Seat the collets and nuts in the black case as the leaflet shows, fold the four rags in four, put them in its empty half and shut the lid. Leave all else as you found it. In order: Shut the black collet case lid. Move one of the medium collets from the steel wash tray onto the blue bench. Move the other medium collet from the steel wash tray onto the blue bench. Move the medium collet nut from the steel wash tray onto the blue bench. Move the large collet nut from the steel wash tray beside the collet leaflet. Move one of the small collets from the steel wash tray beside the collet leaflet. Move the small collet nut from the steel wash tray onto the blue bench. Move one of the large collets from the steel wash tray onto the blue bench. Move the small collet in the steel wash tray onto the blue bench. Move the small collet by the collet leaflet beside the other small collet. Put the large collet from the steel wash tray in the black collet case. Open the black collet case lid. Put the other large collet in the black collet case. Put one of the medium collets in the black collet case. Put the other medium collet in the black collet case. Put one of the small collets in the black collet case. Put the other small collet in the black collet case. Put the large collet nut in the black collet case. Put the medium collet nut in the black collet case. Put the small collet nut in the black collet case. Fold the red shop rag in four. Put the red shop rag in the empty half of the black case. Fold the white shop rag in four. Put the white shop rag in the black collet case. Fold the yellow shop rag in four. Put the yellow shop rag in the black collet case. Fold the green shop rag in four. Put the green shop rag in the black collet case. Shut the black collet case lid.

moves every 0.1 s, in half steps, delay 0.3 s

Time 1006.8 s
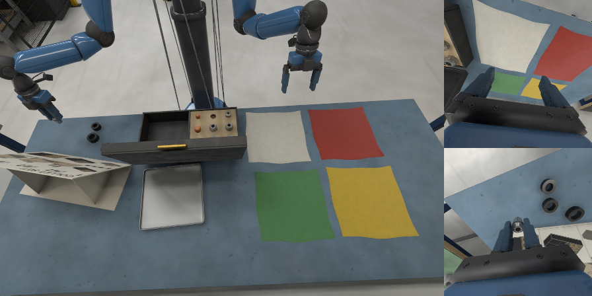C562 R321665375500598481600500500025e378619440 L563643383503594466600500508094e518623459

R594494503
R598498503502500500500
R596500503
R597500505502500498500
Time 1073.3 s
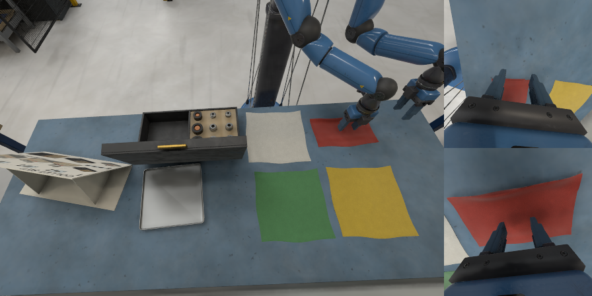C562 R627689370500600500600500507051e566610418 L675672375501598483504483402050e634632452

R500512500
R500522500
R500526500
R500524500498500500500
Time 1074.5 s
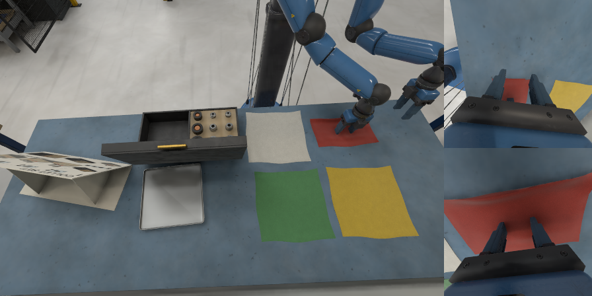C562 R627696370500600499600500507048e569607416 L674672375501598483504483402050e634632453

hold
R498504502500500500492
hold
R498504502502500500490
hold
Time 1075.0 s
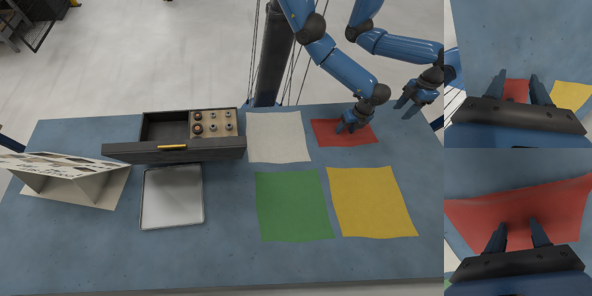C562 R627696370500600499600500507049e569608417 L674672375501598483504483402050e634632453

R498504500500500500503
R498504500500500500494
hold
R498504502500500500490
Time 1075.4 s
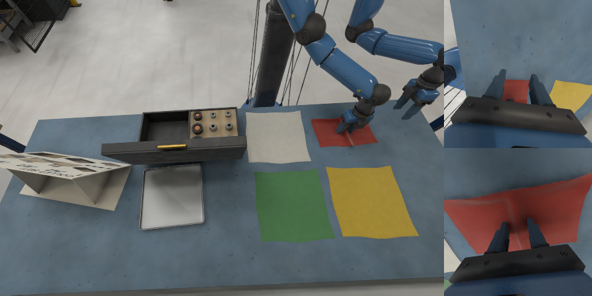C562 R627696370500600499600500507040e569607416 L674672375501598483504483402050e634632453

R498504502500500500490
R498504502500500500490
R498504502502500500503
hold
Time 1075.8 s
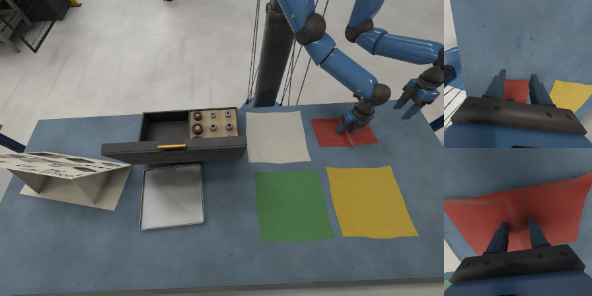C562 R627696370500600499600500507039e569608417 L674672375501598483504483402050e634632453

hold
hold
R498504502500500502490
R498504502500500500490
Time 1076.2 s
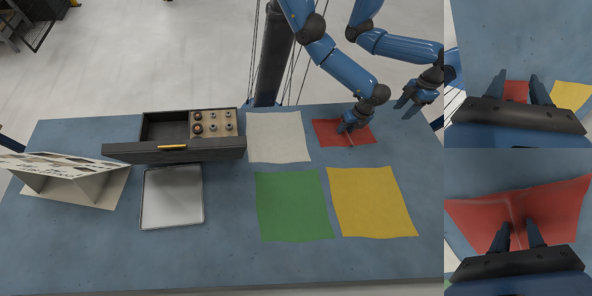C562 R627696370500600500600500507036e569607416 L674672375501598483504483402050e634632453

R498504500500500500490
hold
R500504502500500500490
R500504502500500500503
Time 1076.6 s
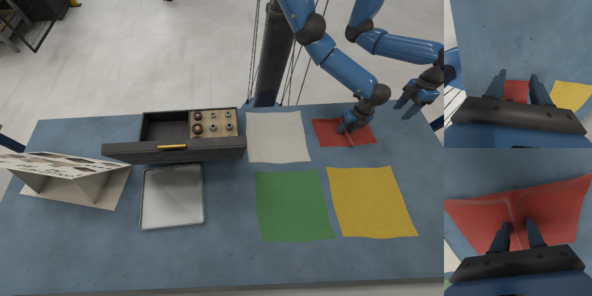C562 R627696369500600499600500507029e569607416 L674672375501598483504483402050e634632453

hold
hold
R498504502502500500493
R498504502502500500490
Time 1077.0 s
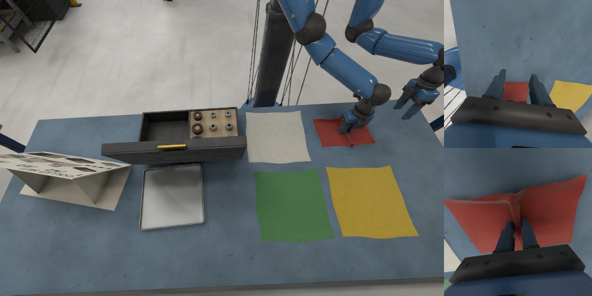C562 R627696369500600499600500507020e569607416 L674672375501598483504483402050e634632453

R498504502500500500490
R498504502500500500493
hold
hold
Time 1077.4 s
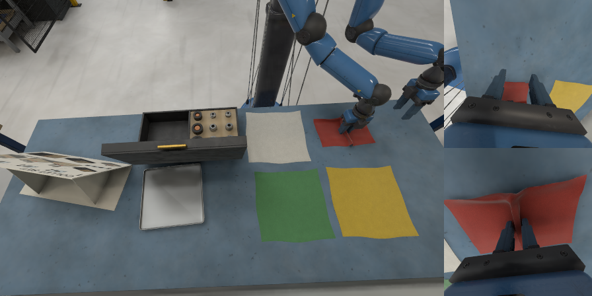C562 R627696370500600499600500507019e569607416 L674672375501598483504483402050e634632453

hold
hold
R498504502500500500493
R498504502500500500493
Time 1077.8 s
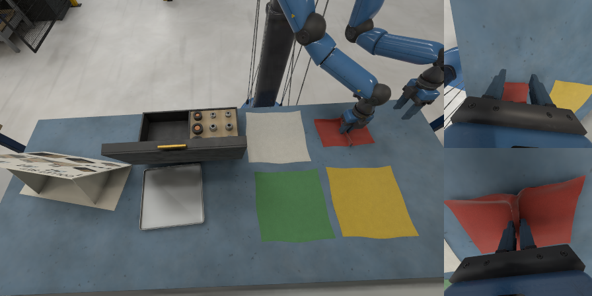C562 R627696370500600500600500507013e569607416 L674672375501598483504483402050e634632453

R498504502500500500495
R498504502500500502495
R500504502502500502495
R500504502502500500500
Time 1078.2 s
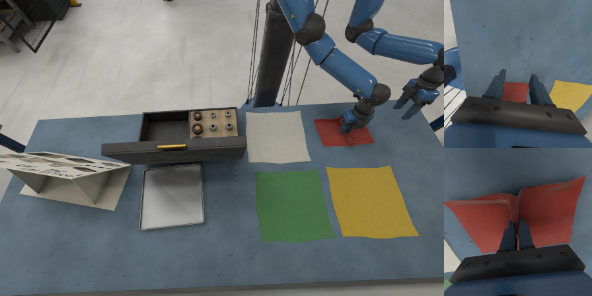C562 R627696370501600499600500507010e568608417 L674672375501598483504483402050e634632453

hold
hold
R496488500500500500500
R496470500498500500500
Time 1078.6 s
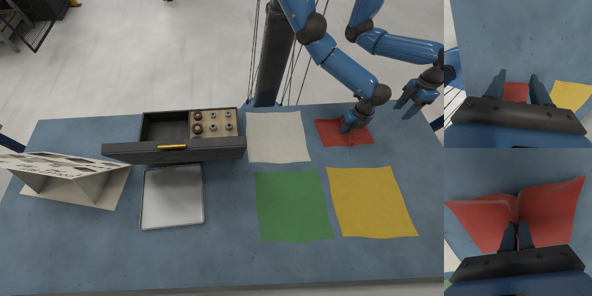C562 R627696370500600500600500507010e569607416 L674672375501598483504483402050e634632453

R496454500
R494446502498498500500
R494444502
R494446502498500502500
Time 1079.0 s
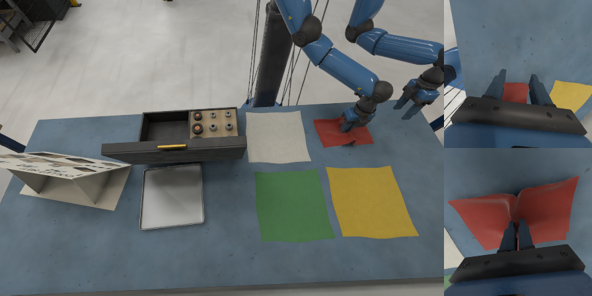C562 R626690369500600499600500507010e566611419 L675672375501599483504483402050e634632453

R492446499496500502500
R490448499
R488446499494500500500
R486448499492500499500
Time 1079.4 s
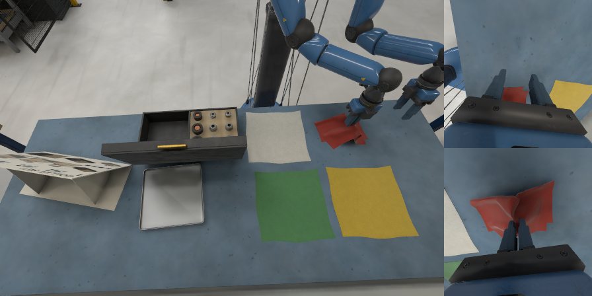C562 R625677370500600496600500508010e562615422 L674672375501598483504483402050e634632453

R484450501490500499500
R482452499490500501500
R484460501492500501500
R490468499494500500500
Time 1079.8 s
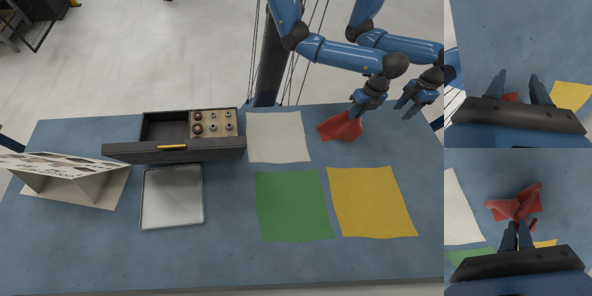C562 R622665369501600490600499508010e559618424 L674672375501598483504483402050e634632453

R494484500
hold
hold
hold
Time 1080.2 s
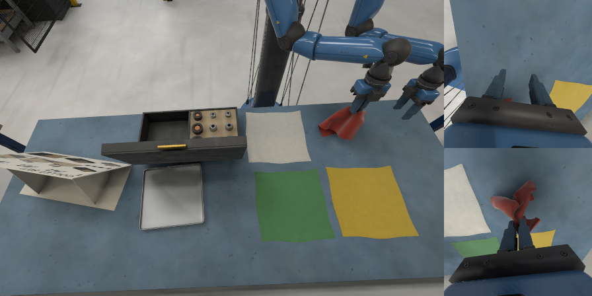C562 R619659369501599486600500508010e557619426 L674672375501598483504483402050e634632453

hold
hold
hold
hold
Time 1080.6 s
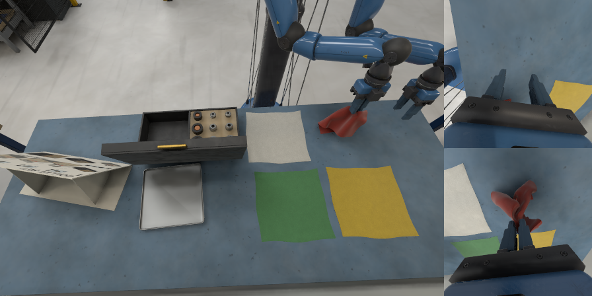C562 R619659369501599486600500508010e557619426 L674672375501598483504483402050e634632453

hold
hold
hold
hold
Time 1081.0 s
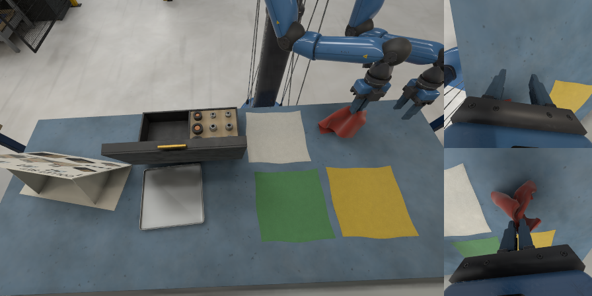C562 R619659369501599486600500508010e557619426 L674672375501598483504483402050e634632453

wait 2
L487502507499494514507
L475504514496488528513
L472504518495486534500
L472502518497488536518
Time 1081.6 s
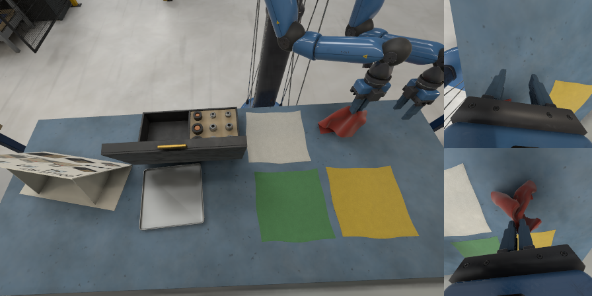C562 R619659369501599486600500508010e557619426 L673673376495598482509482402050e634632453

L470502518497488536500
L471502516497488534507
L471502516497488534500
L473502516495488534506
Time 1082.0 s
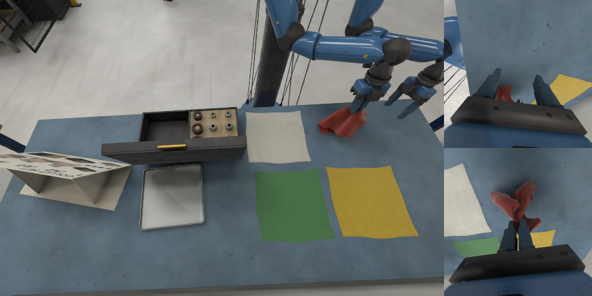C562 R619659369501599486600500508010e557619426 L667673380474594478522484404069e634632455

L473500516495488534500
L473500516497488534506
L475500516497488534500
L475500514497486534507
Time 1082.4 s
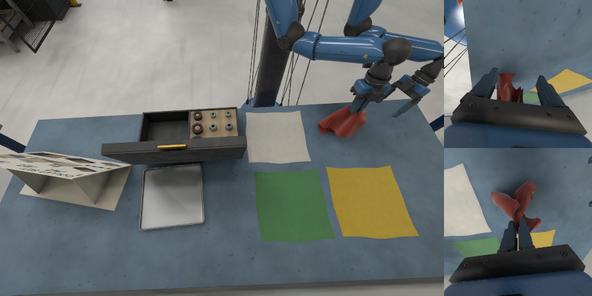C562 R619659369501599486600500508010e557619426 L661674383453583472534488407082e634633457

L473500514497486534500
L475498514495488532500
L487498509496494520500
hold
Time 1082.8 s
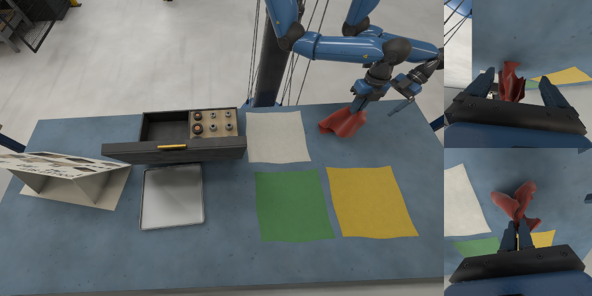C562 R619659369501599486600500508010e557619426 L655674386436568464546497411094e632633460

hold
R501486510495500494500
R502472524489498487500
R501464532487498483500 L498498502
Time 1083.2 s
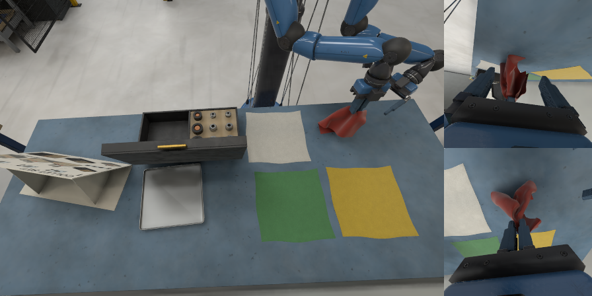C562 R619659369501599486600500508010e557619426 L653674388431561461549499413094e632633461

R501458536486500479500
R501458538484500479500
R501458536484498479500
R503460538487498481500
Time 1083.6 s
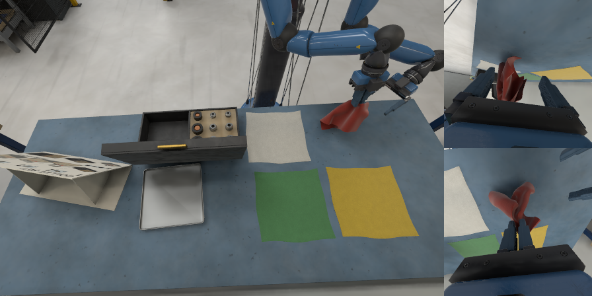C562 R620651376514596476599488510010e551624433 L653673388431561462548500413094e632633461

R501466538489498483500
R500476524493498485500
R500488504497500492500
R502504478500500500500
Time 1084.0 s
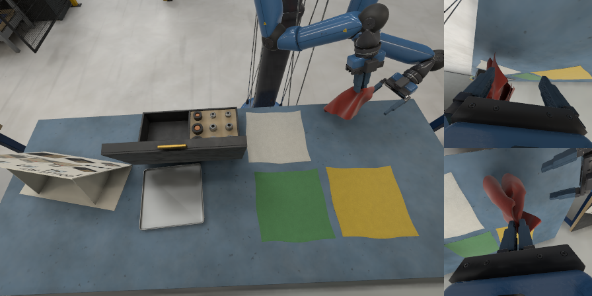C562 R620642385530589466595473513010e544629441 L653674388431561462548500413094e632633461

R504516456502500504500
R504524448504500506500
R504526448503500508500
R504526450502502506500
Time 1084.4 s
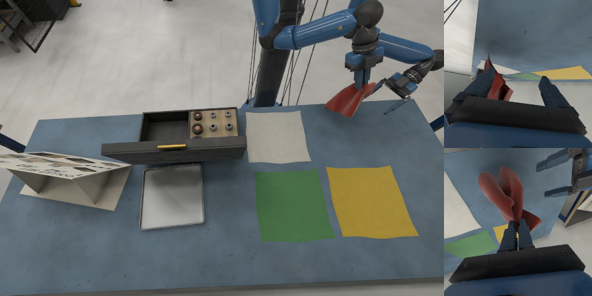C562 R620643380531589466595472513010e544628440 L653673388431562462548499413094e632633461

R504528454500502504500
R504532456502500504500
R504532456
R504534456500500502500
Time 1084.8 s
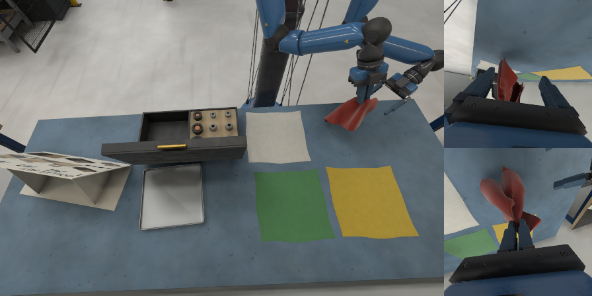C562 R621649369526591467596477512010e548626434 L653674387431562462548500413094e632633461

R502536456500502504500
R503536458
R503534458500500502500
R501536460502500504500
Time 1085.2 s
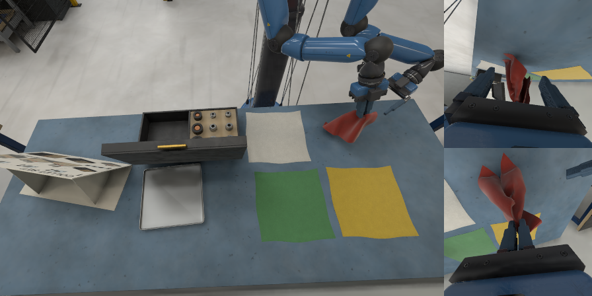C562 R622657359523592468597479512010e550623429 L653674388431562462548500413094e632633461

R503538460
R503540462498500500500
R503542464
R503542466496500498500
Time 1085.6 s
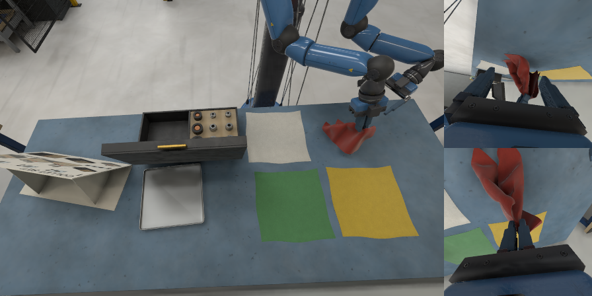C562 R623666350521593469598481511010e553620423 L653673388431562462548499413094e632633461

R501544468
R503542468498500498500
R502540472498500498500
R502532476
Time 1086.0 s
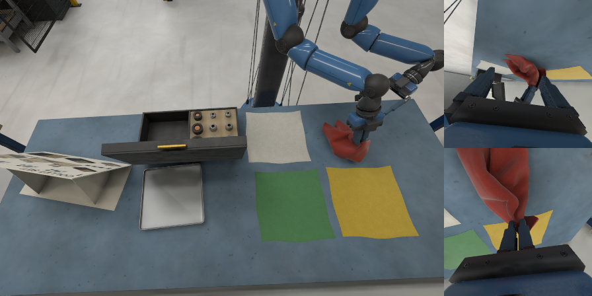C562 R624676342522592468597481512010e555617419 L653674388431562462548500413094e632633461

R501524482
R501512490498500500500
hold
hold
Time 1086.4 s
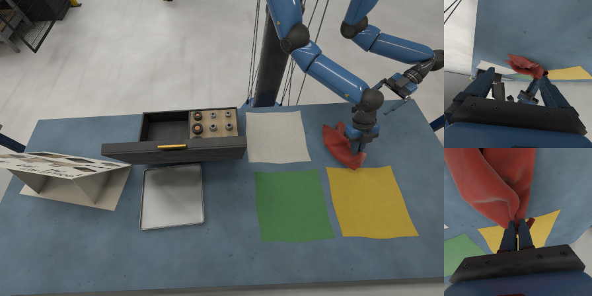C562 R624683336523592467597480512010e558613414 L653674387431562462548500413094e632633461

hold
hold
hold
hold
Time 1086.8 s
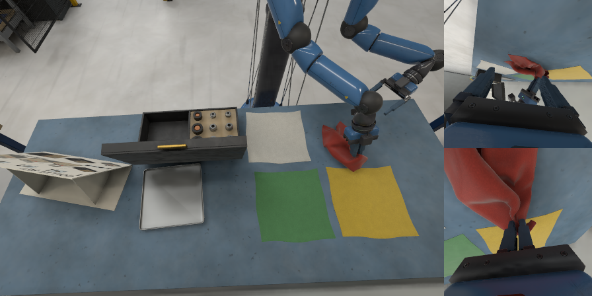C562 R624684336523591466597480512010e558613414 L653674388431562462548500413094e632633461

hold
R500508502
R500516502
R500516500
R500512500500500500530
R498508500
hold
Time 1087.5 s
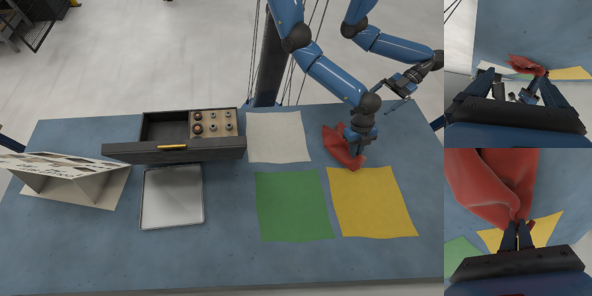C562 R624686336523591466597480512010e559612413 L653673388431562462548500413094e632633461

hold
hold
hold
hold
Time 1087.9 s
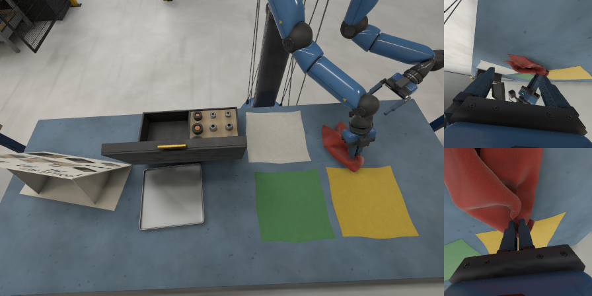C562 R624687336523591466597480512010e559612413 L653674388431562462548500413094e632633461

hold
hold
hold
hold
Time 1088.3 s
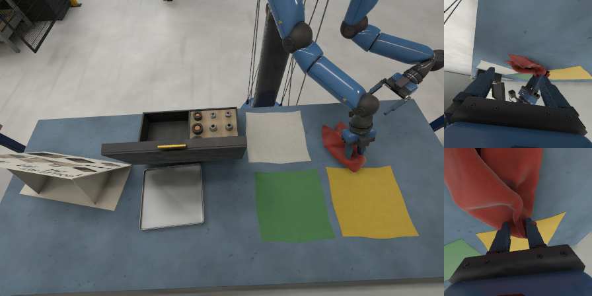C562 R624687336523591466597480512040e559612413 L653674388431562462548500413094e632633461

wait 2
R498482506502494502500 L496500498503504492496
R495464512502486506500 L490500495503506486491
R490452521503480512500 L488500495503506484500
R486448527503476514500 L488500497503508484490
R484462527501470512500 L490498495501508482500
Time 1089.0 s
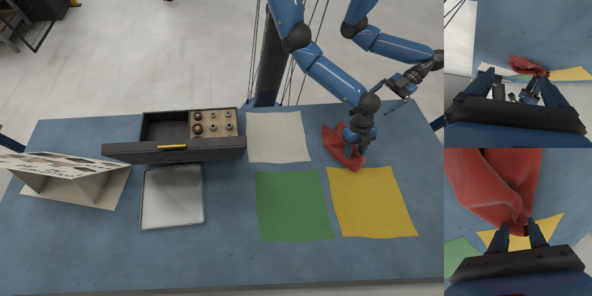C562 R623684337522592468597482517040e557613414 L652674387434566464546498411090e631633461

R484480525501466510500 L490498495501508482496
R482490525499464508500 L490500495503508484500
R482494527499464508500 L490500495503506484495
R480496528499466508500 L490498495501506484500
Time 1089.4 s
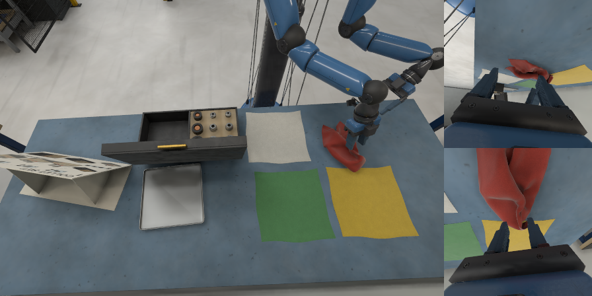C562 R620675343520594474592491538040e554617418 L650673386441575469540494409076e630633462

R480496528499466508500 L488498495503508484496
R477498530499466508500 L490498495503508482500
R478498528499466508500 L490498495501508482495
R480498528499464508500 L490500495501508484500
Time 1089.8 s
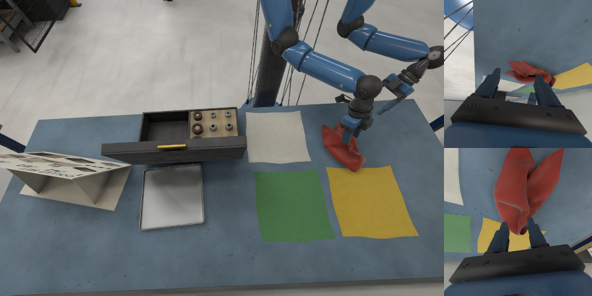C562 R616674349521595479579496562040e550621422 L648674385449582474534492406067e628633463

R480498528499464508500 L490500495503508484496
R478498528499466508500 L490498495503506484500
R478498528499466508500 L490498495503506484495
R478496528499464508500 L492498495503508484500
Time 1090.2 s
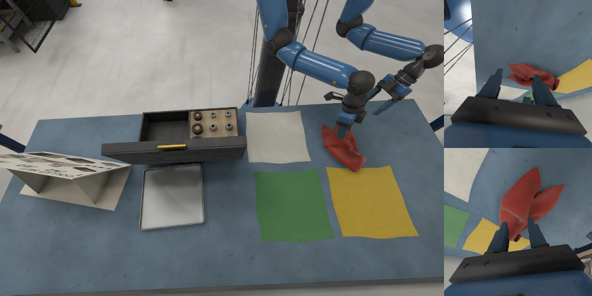C562 R610674357520597484556502583040e546624425 L645673384460589479526490404058e628633463

R478498528499466508500 L492498495501508484496
R478498528499466508500 L490498495501508484500
R477498530499464508500 L490498495503508484495
R480496528499466508500 L491496493503506484500
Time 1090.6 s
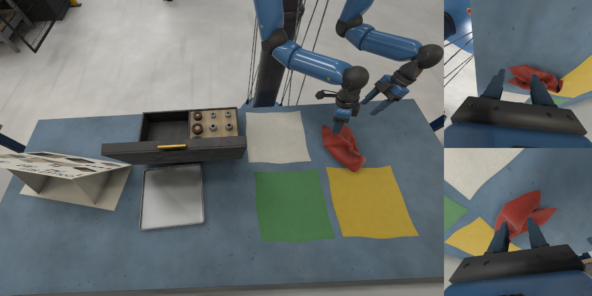C562 R606673362519598488535505594040e543626429 L644673382470594483520488403049e627633463

R480498528499466508500 L491496493503506484496
R478498528499464508500 L492498495503508482500
R478498528501468508500 L492498495501508484500
R487498517500482504500 L494498498501504492500
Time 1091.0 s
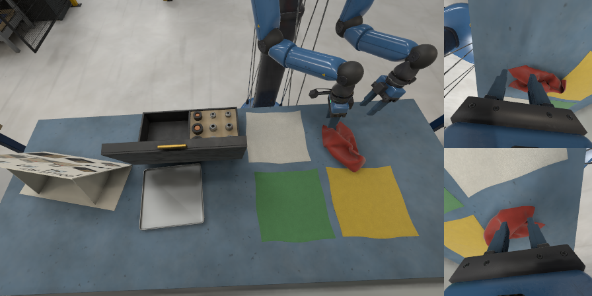C562 R601673369515598492508507599040e540628433 L641673381481597486514489402040e627633463

R496498504500494502500
R500500500 L500500500500500500500
hold
L498502500
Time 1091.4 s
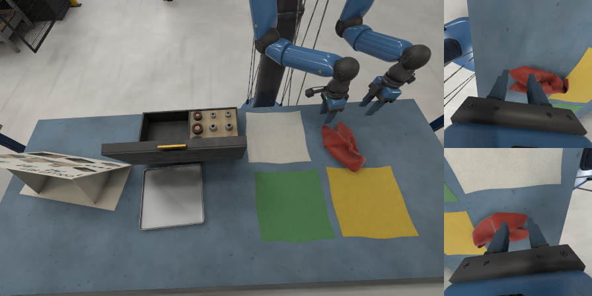C562 R598672372513599494492507599040e538629435 L640672381488598488509489401040e627633463

R496500500 L490514497504500496500
R494500500 L478528496509500493500
R492502499 L466542493511500489500
R490502499 L461552491511500487500
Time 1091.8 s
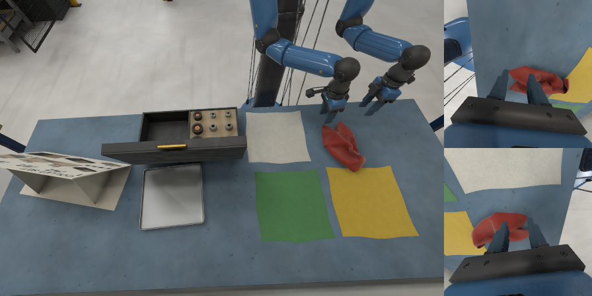C562 R598672372512599494492507599040e538629435 L640674380489599489509490401040e627633462

R488502499 L463556491511500487500
R488502499 L468558493509500491500
R490502499 L478552496504500496500
R490502499 L486542501
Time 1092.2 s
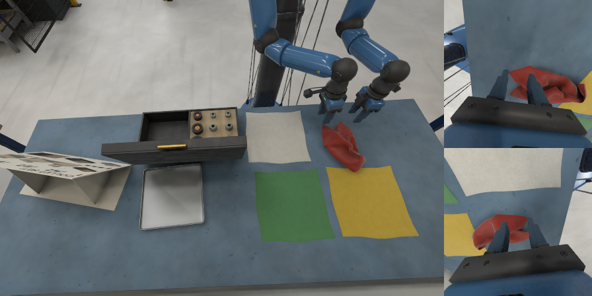C562 R595673372512599494492507599040e537629435 L631687378499600499509499400040e627633459

R488502501 L490530501
R486502501 L494522502
L498512500
R496500500
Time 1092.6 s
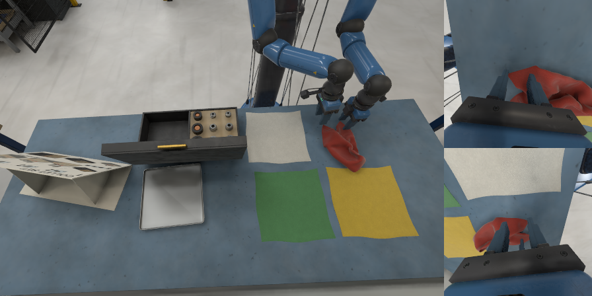C562 R593673372513599494492507599040e536630436 L628695378500600500509500400040e627633458

hold
hold
hold
hold
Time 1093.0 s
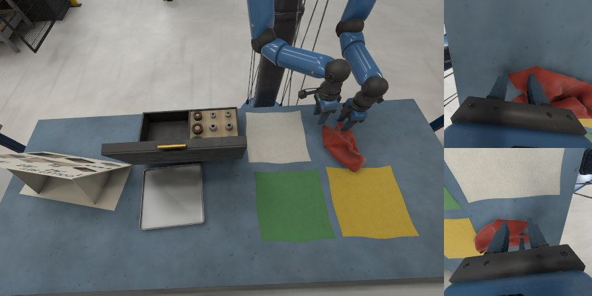C562 R592674372513599494492507599040e535630437 L628696378500600500509500400040e627633458

L500504500500500500490
L500504500500500500490
L500504500500500500490
hold
L500504502
hold
L500504502502500500493
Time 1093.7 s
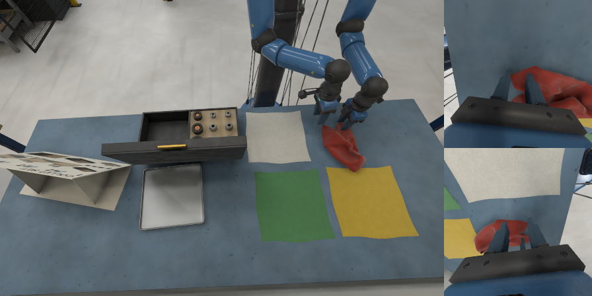C562 R592674372512599494492507599040e535630437 L628696378500600500509500400031e627633458

hold
hold
L500504502500500500504
hold
hold
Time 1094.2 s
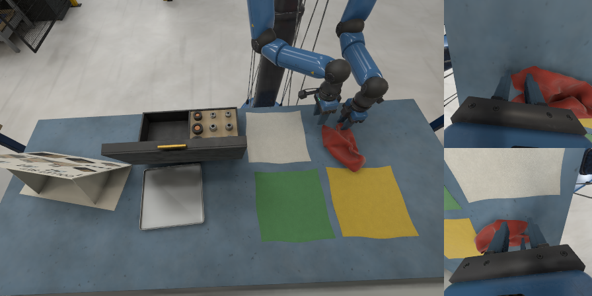C562 R592674372512599494492507599040e535630436 L628696378501600500509500400031e627633458

L500504502500500502492
hold
L500504502502500500500
hold
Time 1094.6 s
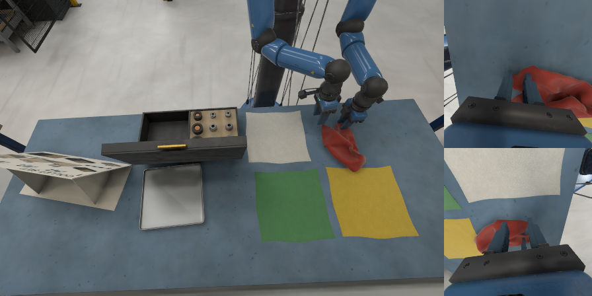C562 R592674372512599494492507599040e535630437 L627696378500600500509500400025e627633458

hold
L500504502500500500492
L502504502500500500492
hold
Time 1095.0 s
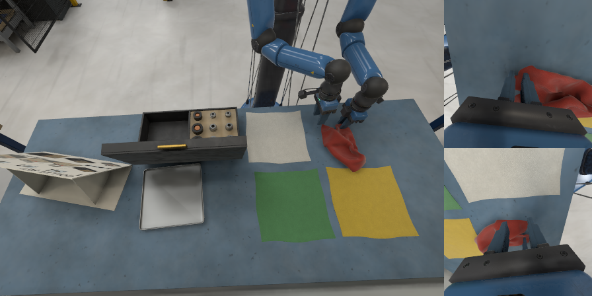C562 R592674372512599494492507599040e535630437 L627696378500600500509500400017e627633458

hold
L500504502502500500495
hold
hold
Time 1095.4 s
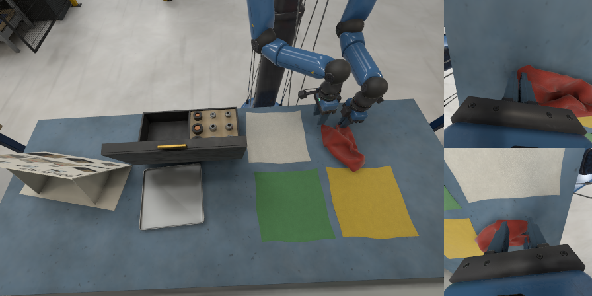C562 R592674372512599494492507599040e535630437 L627696378500600500509500400003e627633458

hold
L500504502500500500500
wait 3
L510494503
L520484504
